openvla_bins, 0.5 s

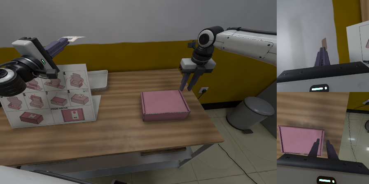R 250 -21 562, 0 66 75, 100 -2 2, 30. L -319 -219 456, 16 -75 64, 1 65 76, 0. Base. Head 12 46. Camera 1265, 0 -70 -72

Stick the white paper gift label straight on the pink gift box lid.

128 128 128 128 128 128 60 223 137 137 133 136 136 0 128 128 128 128 128
